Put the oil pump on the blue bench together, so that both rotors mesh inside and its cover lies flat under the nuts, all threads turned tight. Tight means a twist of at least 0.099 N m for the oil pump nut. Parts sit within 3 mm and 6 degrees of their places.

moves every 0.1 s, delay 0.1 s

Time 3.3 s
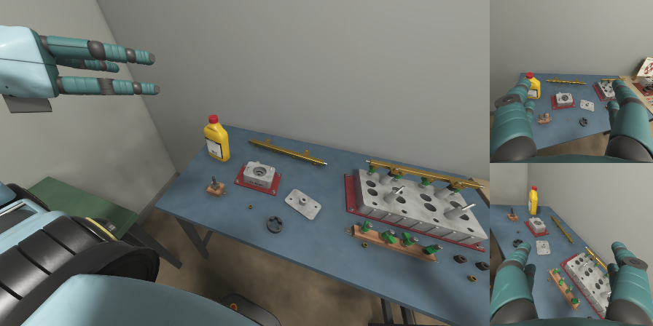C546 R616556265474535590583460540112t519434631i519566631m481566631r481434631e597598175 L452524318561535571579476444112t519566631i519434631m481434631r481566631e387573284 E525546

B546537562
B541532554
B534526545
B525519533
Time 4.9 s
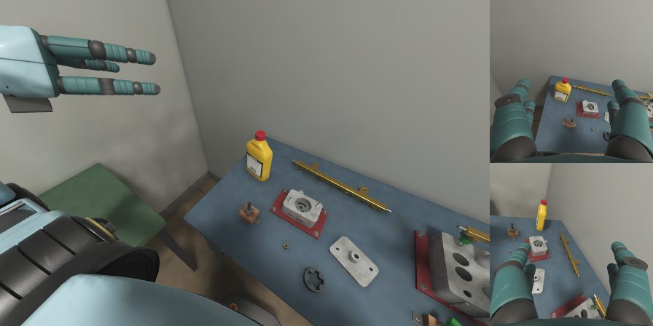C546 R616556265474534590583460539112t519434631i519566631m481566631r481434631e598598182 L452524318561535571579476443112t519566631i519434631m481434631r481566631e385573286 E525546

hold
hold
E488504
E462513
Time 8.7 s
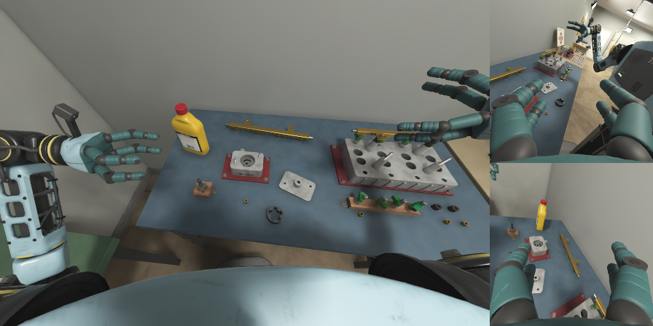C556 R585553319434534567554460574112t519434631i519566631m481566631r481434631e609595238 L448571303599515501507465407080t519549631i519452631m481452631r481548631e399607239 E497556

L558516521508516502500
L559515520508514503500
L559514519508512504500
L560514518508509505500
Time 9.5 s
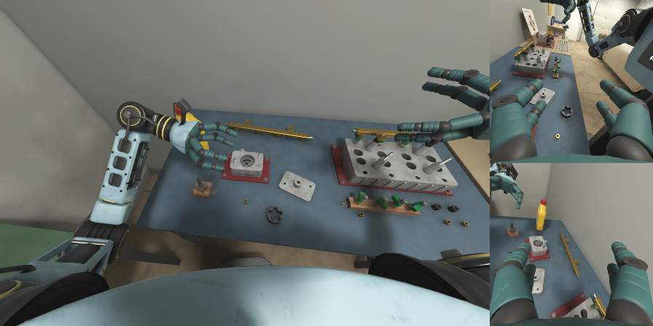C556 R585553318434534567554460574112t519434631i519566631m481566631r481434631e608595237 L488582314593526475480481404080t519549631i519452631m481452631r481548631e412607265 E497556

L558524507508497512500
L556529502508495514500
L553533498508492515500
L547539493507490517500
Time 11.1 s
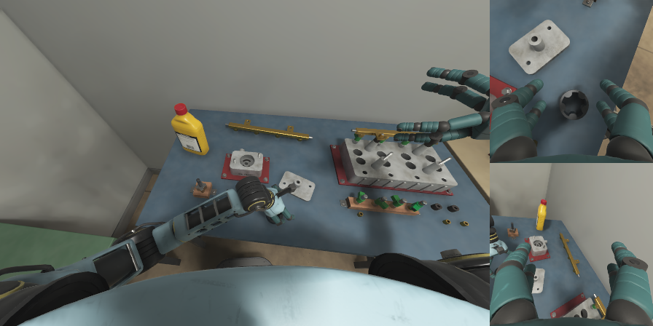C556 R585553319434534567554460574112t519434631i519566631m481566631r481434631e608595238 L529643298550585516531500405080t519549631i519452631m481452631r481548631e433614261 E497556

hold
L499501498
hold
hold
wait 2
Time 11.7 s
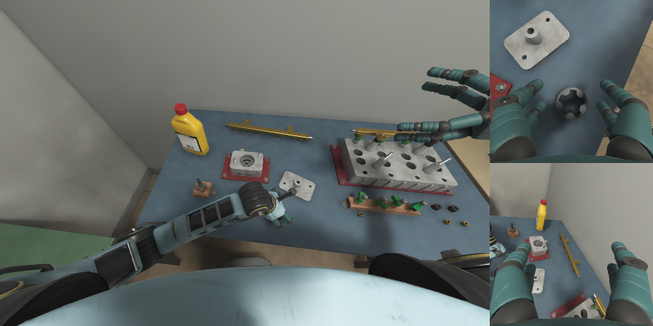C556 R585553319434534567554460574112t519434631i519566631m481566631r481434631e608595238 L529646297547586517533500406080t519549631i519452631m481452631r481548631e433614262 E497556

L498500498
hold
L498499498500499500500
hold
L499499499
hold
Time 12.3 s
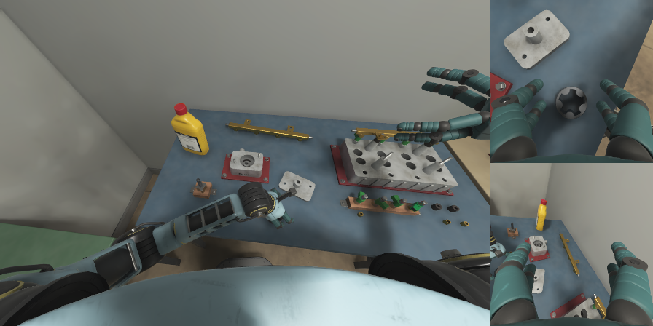C556 R585553319434534567554460574112t519434631i519566631m481566631r481434631e608595237 L529646297547587517533500406080t519549631i519452631m481452631r481548631e432614261 E497556

hold
L499503499
L500508498500501500500
L500513498
L500516498
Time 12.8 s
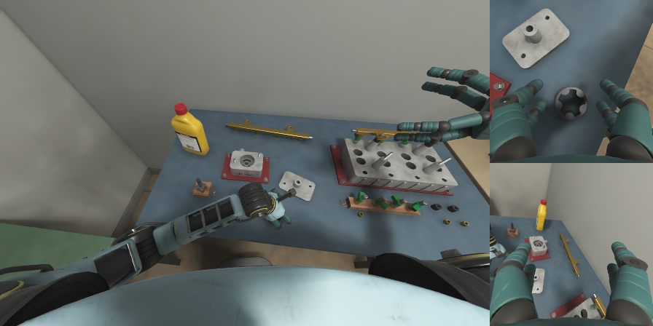C556 R585553319434534567554460574112t519434631i519566631m481566631r481434631e608595237 L529647297547587517533500406080t519549631i519452631m481452631r481548631e432614261 E497556

L500516499
L499515499500500500500
L499512499
L499510499
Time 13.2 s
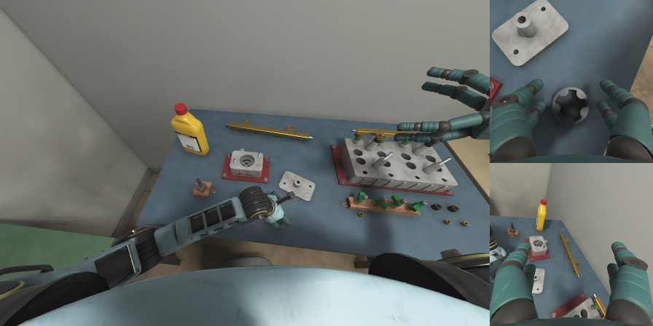C556 R585553319434534567554460574112t519434631i519566631m481566631r481434631e608595238 L529653297547587516533500406080t519549631i519452631m481452631r481548631e432614261 E497556

L499506499
hold
hold
hold
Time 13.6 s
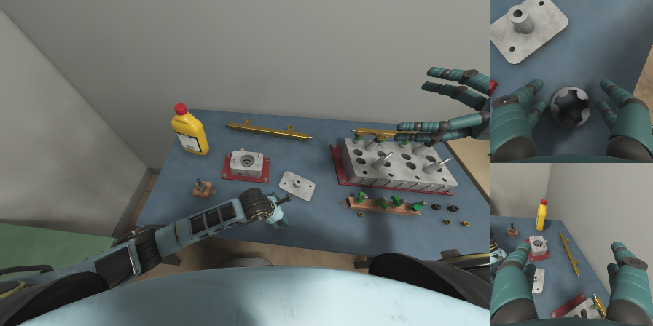C556 R585553319434534567554460574112t519434631i519566631m481566631r481434631e608595238 L529655297547587516533500406080t519549631i519452631m481452631r481548631e432614260 E497556

Lm500508500r500492500
Lm500516500r500484500
Lm500516500r500484500
Lm500512500r500488500
Lm500514499r500488499
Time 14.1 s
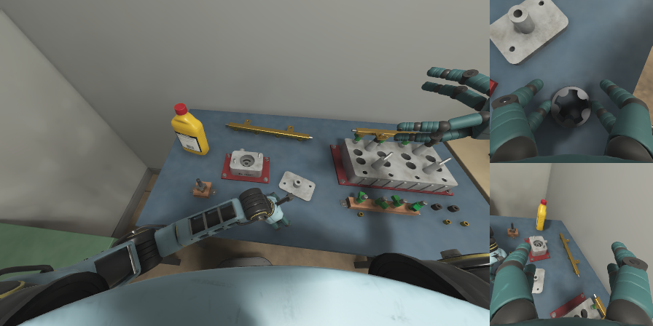C556 R585553319434534567554460574112t519434631i519566631m481566631r481434631e608595237 L529655297547587516533500406080t519549631i519452631m481463632r481537631e432614260 E497556

Lm500515498r500485498
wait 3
L499495499
L499489499
L499480499
L499472500500499500500
L497460503500498499500e500492516
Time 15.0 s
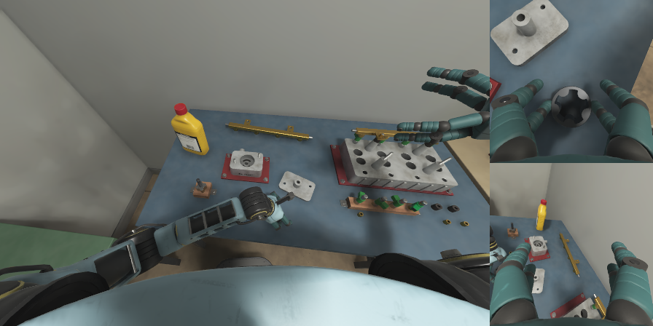C556 R585553319434534567554460574112t519434631i519566631m481566631r481434631e608595237 L529652297547587516533500406080t519549631i519452631m481463631r481537631e432614261 E497556

L495451507500497499500e500489521
L491447515501496499500
L487449524500495499500
L482460535500494499500
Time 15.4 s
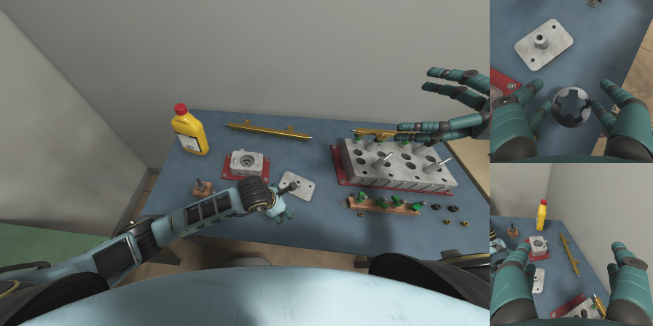C556 R585553319434534567554460574112t519434631i519566631m481566631r481434631e608595237 L528637299547586518536500407080t519549631i519452631m481463631r481537631e432611267 E497556

L477471544501494499500
L474484550501493499500e492490513
L472492553501493499500e492491510
L472497554501492498500e492492510
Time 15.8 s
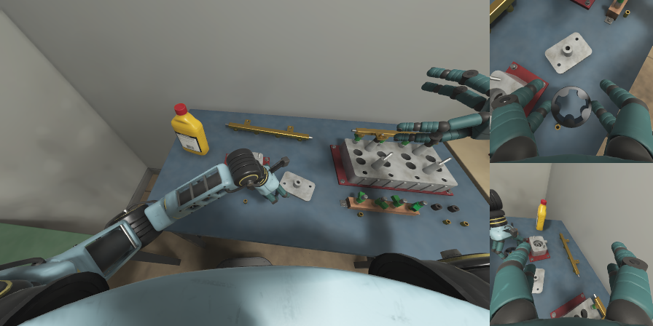C556 R585553319434534567554460574112t519434631i519566631m481566631r481434631e608595237 L521626313547586522542500409080t519549631i519452631m481463631r481537631e430607273 E497556

L472499554502492498500e492491511
L472500554502492498500e494490512
L472501554502493499500e496489512
L472506553501493499500e498489511
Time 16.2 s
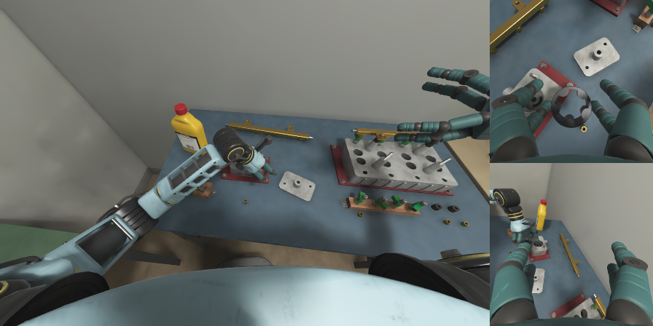C556 R585553318434534567554460574112t519434631i519566631m481566631r481434631e608595237 L513626332547584526550499413080t519549631i519452631m481463631r481537631e427604276 E497556

L474512549501493499500e500491510
L480519538502494499500e501496505
L486524524502495499500
L492523511
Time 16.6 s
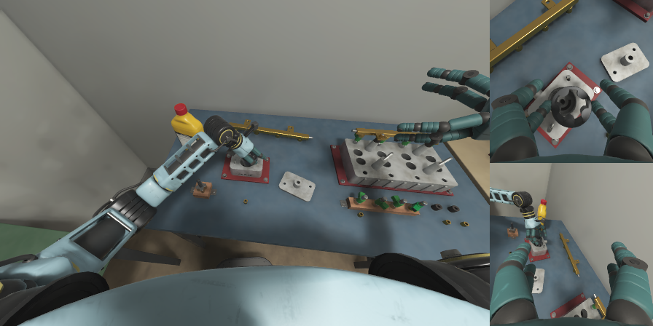C556 R585553318434534567554460574112t519434631i519566631m481566631r481434631e608595237 L504630350546584530556499417080t519549631i519452631m481463631r481537631e427601279 E497556

L496518503
L498511499
L499505498
hold
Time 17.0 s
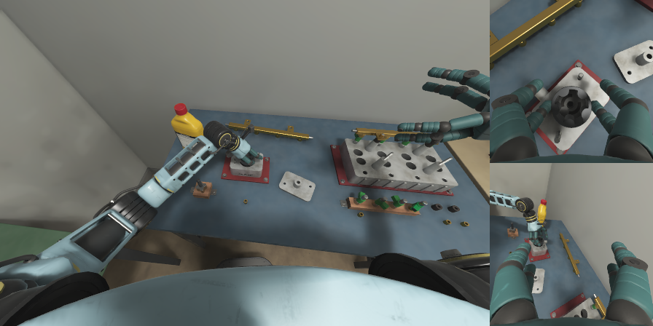C556 R585553318434534567554460574112t519434631i519566631m481566631r481434631e608595237 L503637353545583532558500419080t519549631i519452631m481463631r481537631e427602278 E497556

hold
hold
L499499499500500501500
L499500498500499501500
L499501498
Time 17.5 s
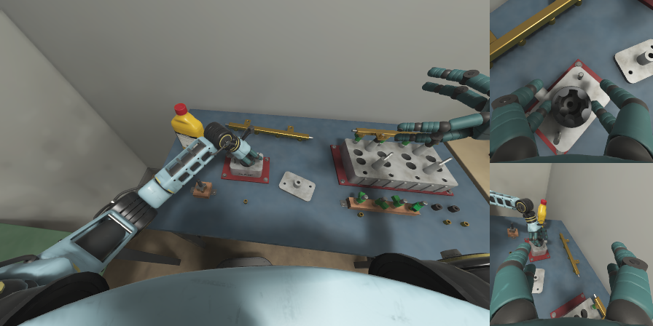C556 R585553318434534567554460574112t519434631i519566631m481566631r481434631e608595237 L503637353545583533558500419080t519549631i519452631m481463631r481537631e427602278 E497556

L499502498
L499501498500500501500
L498501498
L499500499499500502500
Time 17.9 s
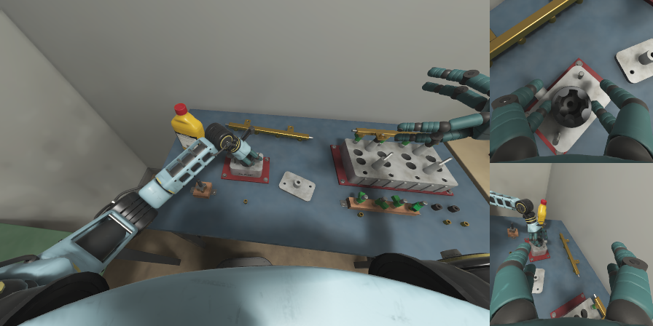C556 R585553318434534567554460574112t519434631i519566631m481566631r481434631e608595237 L503638353544583533559500419080t519549631i519452631m481463631r481537631e427602278 E497556

L499500500498500503500
L500500500497500504500
L501501499
L501503499498500503500
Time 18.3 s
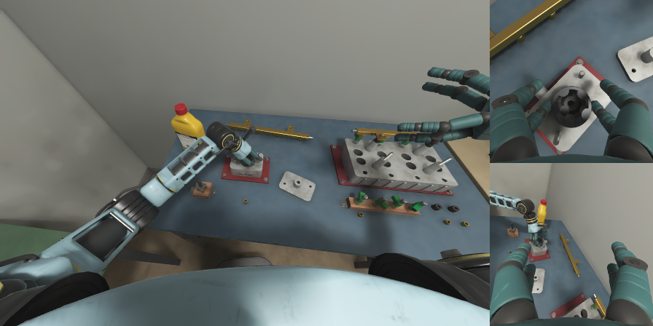C556 R585553318434534567554460574112t519434631i519566631m481566631r481434631e608595237 L503639353541585531559501419080t519549631i519452631m481463631r481537631e428601280 E497556

L500506499
L499505499
L499503499
hold
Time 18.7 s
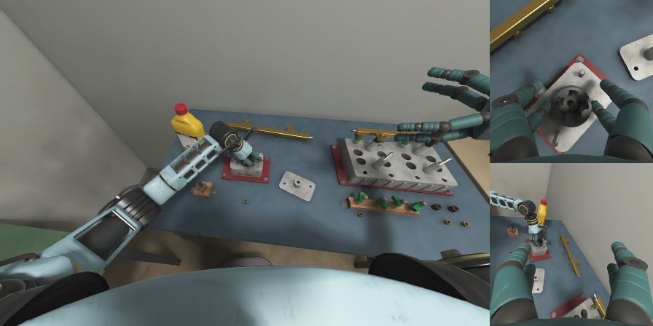C556 R585553318434534567554460574112t519434631i519566631m481566631r481434631e608595237 L503640353539587530559501419080t519549631i519452631m481463631r481537631e430600281 E497556

hold
hold
hold
L499500498t500496500i500505500m500500499r500500499
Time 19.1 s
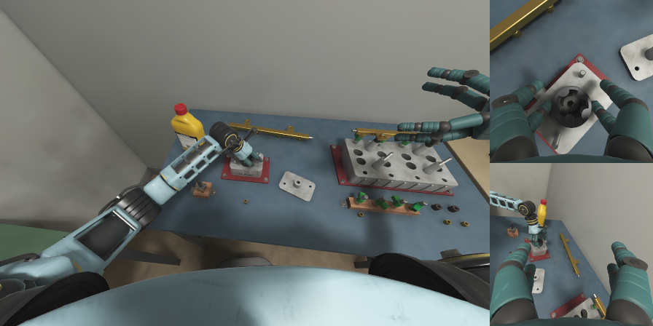C556 R585553318434534567554460574112t519434631i519566631m481566631r481434631e608595237 L503641353539587529559501419080t519549631i519452631m481463631r481537631e430601280 E497556

hold
Lt500496500
Lt500500499m500503500r500497500
L499499499t500498500m500495501r500505501
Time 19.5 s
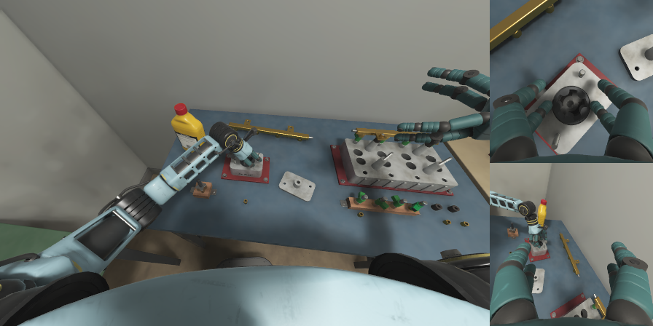C556 R585553318434534567554460574112t519434631i519566631m481566631r481434631e608595237 L503641353539587530559501419073t519545631i519456631m481462631r481538631e430601280 E497556

hold
Lt500498500m500495500r500507500
L499498499r500505500
hold
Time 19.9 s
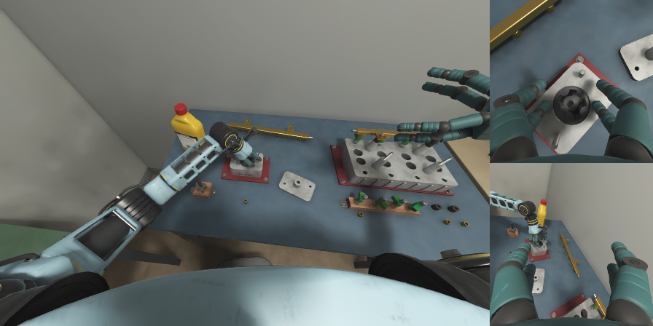C556 R585553318434534567554460574112t519434631i519566631m481566631r481434631e608595237 L503641353539587530559501419070t519543631i519456631m481458631r481542631e430601280 E497556

L499497499m500499500r500501500
Lr500499500
L499497499
hold
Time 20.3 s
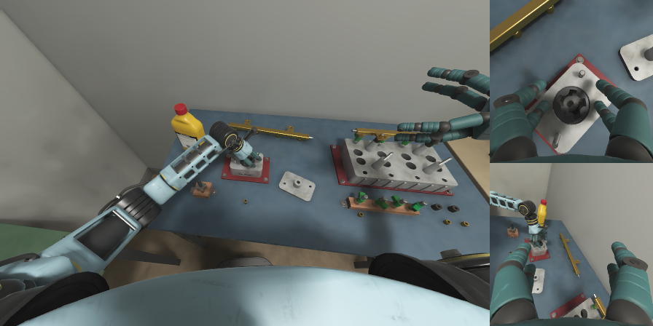C556 R585553318434534567554460574112t519434631i519566631m481566631r481434631e608595237 L503640353539587530559501419070t519543631i519457631m481457631r481544631e430600281 E497556

hold
hold
L499494498t500494500i500506500m500506500r500494500
L499488498t500488500i500512500m500512500r500488500
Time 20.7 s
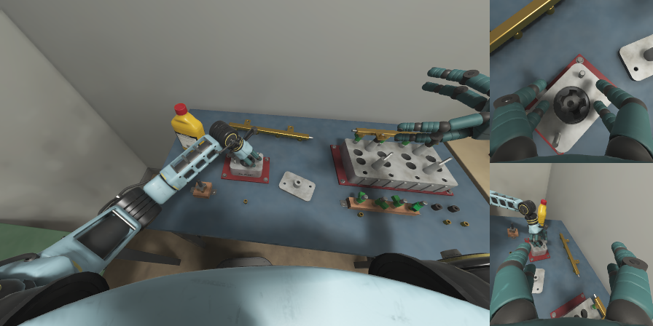C556 R585553318434534567554460574112t519434631i519566631m481566631r481434631e608595237 L503640353539587530559501419070t519543631i519457631m481457631r481543631e430600281 E497556

L498481499t500488500i500512500m500512500r500488500
L497474498t500488500i500512500m500512500r500488500e499496504
L491466494t500488500i500512500m500512500r500488500e493496503
L483462489500501499500t500497499i500504499m500504499r500496499e485497499
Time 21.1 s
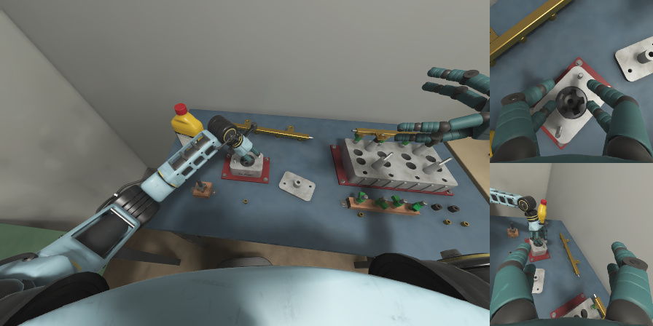C556 R585553318434534567554460574112t519434631i519566631m481566631r481434631e608595237 L503633353539587530559501419042t519528631i519470631m481470631r481530631e429599282 E497556

L470466481t500489497i500518495m500518495r500482495e472500492
L458475474501501498500t500497499i500505499m500505499r500495499e463504483
L450485469t500487496i500518494m500518494r500482494
L447493467501501499500t500503502i500497502m500497502r500503502
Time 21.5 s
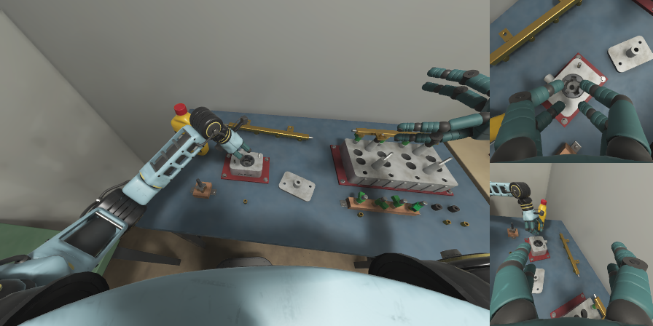C556 R585553318434534567554460574112t519434631i519566631m481566631r481434631e608595237 L493622347541586530559501419021t519519629i519482629m481482629r481518629e421599279 E497556

L446497466500502499500t500494499i500510497m500510497r500490497
L446500466500502499500t500506502i500492503m500492503r500508503e453499461
L446501466t500504501e454496457
L447503466500501499500t500505502i500492503e456492454
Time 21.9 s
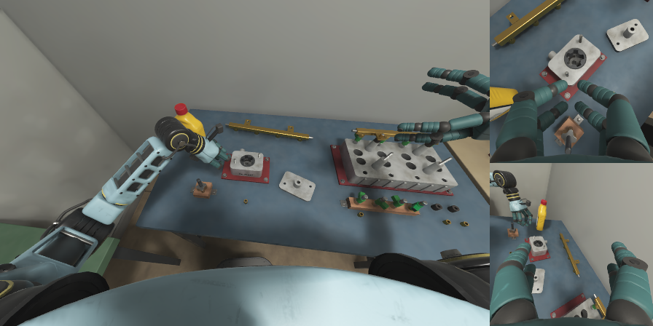C556 R585553318434534567554460574112t519434631i519566631m481566631r481434631e608595237 L475621336543585531557501418016t519518630i519485629m481485629r481515629e404600268 E497556

L451507469500501499500
L458511473500501499500
L470514481500501499500
L483514488
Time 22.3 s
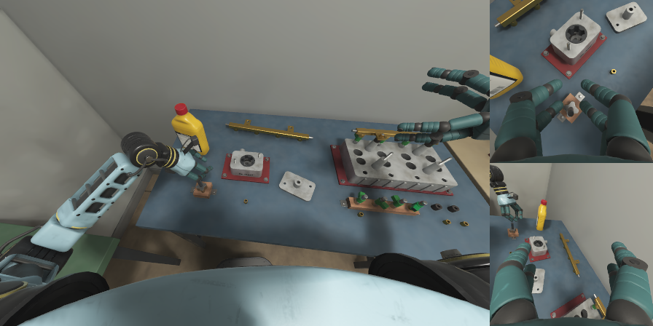C556 R585553319434534567554460574112t519434631i519566631m481566631r481434631e608595238 L459624327544584531557501418025t519521631i519479631m481480631r481521631e390597253 E497556

L492509494
hold
L499501499
hold
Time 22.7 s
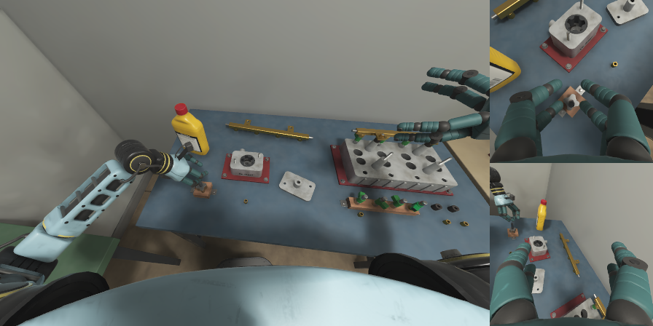C556 R585553319434534567554460574112t519434631i519566631m481566631r481434631e608595237 L456627325545584531556500417026t519521631i519479631m481479631r481521631e387595248 E497556

hold
hold
L499504499
L500509499
L500514498
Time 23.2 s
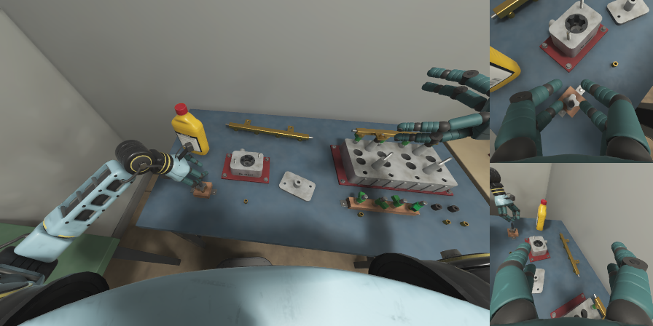C556 R585553319434534567554460574112t519434631i519566631m481566631r481434631e608595237 L456627325545584531556500417026t519521631i519479631m481479631r481521631e387595248 E497556

L500516498
L499517498
L499516499
L499514499
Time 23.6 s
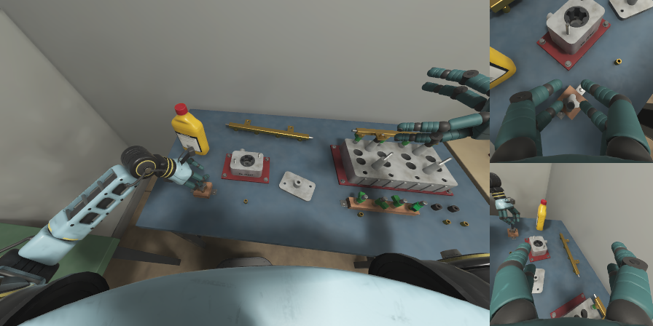C556 R585553319434534567554460574112t519434631i519566631m481566631r481434631e608595237 L456633325545584531556500417025t519521631i519479631m481479631r481521631e387596246 E497556

L499511499
hold
hold
hold
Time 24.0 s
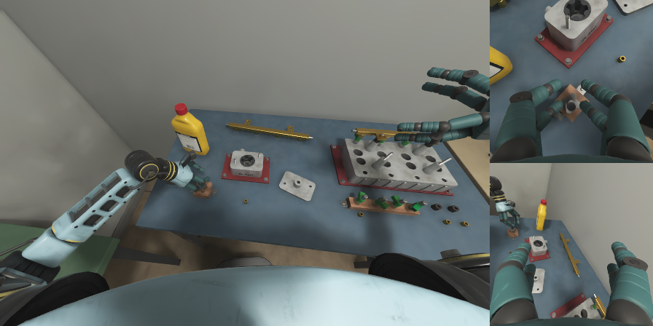C556 R585553319434534567554460574112t519434631i519566631m481566631r481434631e608595237 L456636325545584531556500417025t519521631i519479631m481479631r481521631e388597245 E497556

L500500499
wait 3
Lm500506501r500494501
Lm500509499r500491499
Lm500509498r500491498
Lm500510497r500490497
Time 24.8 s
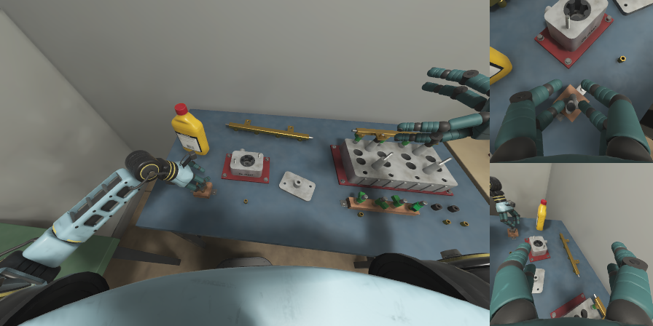C556 R585553319434534567554460574112t519434631i519566631m481566631r481434631e608595237 L456637325545584531556500417025t519521631i519479631m481483631r481517631e388597246 E497556

Lm500510497r500490497
Lm500511496r500490497
Lr500490496
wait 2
L499495498
L499490498
L499483499
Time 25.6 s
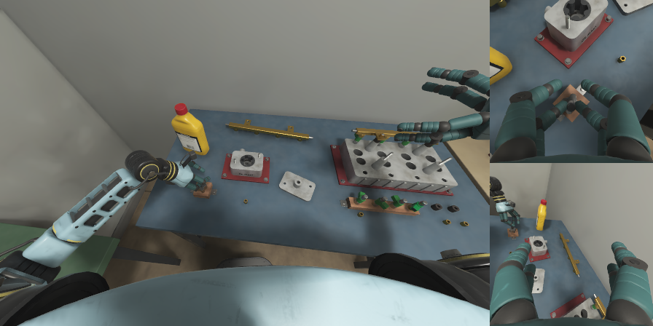C556 R585553319434534567554460574112t519434631i519566631m481566631r481434631e608595237 L456636325545584531556500417026t519521631i519479631m481487630r481512630e388597245 E497556

L500479499
L501472500500501500500e500497508
L503465501500503500500e501497513
L510458505500506500500e506499524
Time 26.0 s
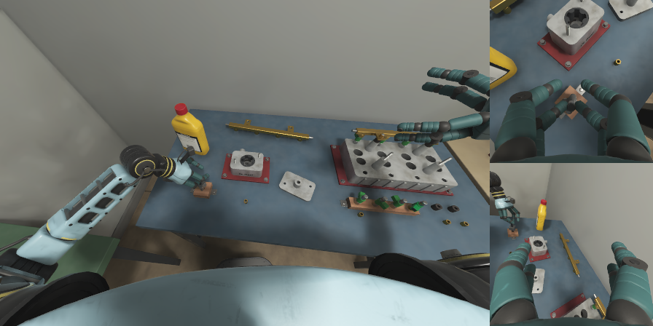C556 R585553319434534567554460574112t519434631i519566631m481566631r481434631e608595237 L457630325545584531556500417026t519521631i519479631m481487630r481512630e387596247 E497556

L519454511500508500500
L531459518500509499500
L541469524500511500500
L548482528500512500500
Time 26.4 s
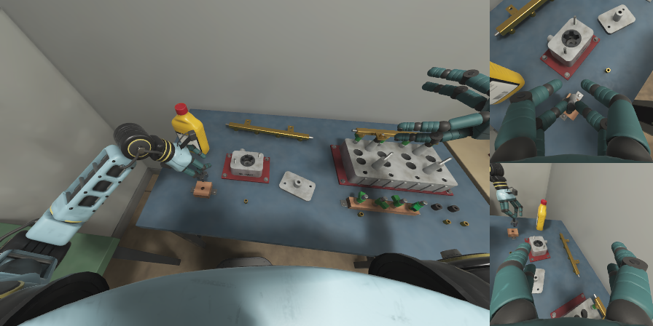C556 R585553319434534567554460574112t519434631i519566631m481566631r481434631e609595238 L462616328547584527550500413025t519521631i519479631m481487630r481512630e391595258 E497556

L551490530500513500500
L552496530500513500500
L552498530501513500500e548495540
L551502530501513500500
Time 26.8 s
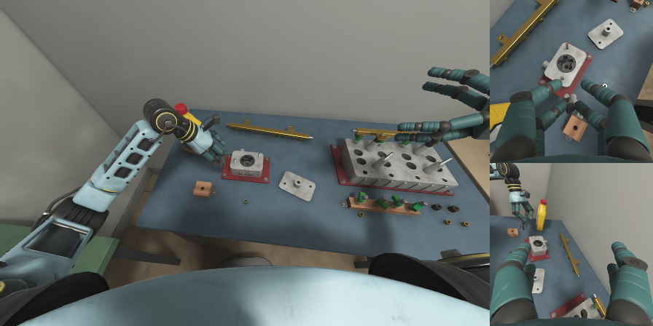C556 R585553318434534567554460574112t519434631i519566631m481566631r481434631e608595237 L479611338550584519536499407025t519521631i519479631m481487630r481512630e404595275 E497556

L550507529501512499500
L544517525501511499500
L536526521501510500500
L523530513501507500500
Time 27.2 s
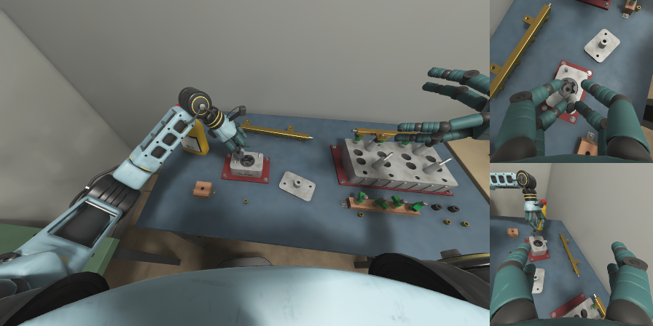C556 R585553318434534567554460574112t519434631i519566631m481566631r481434631e608595237 L496614348553584511522499402025t519521631i519479631m481487630r481512630e420592286 E497556

L511529506
L502524501
L499518499501500499500
L498510499
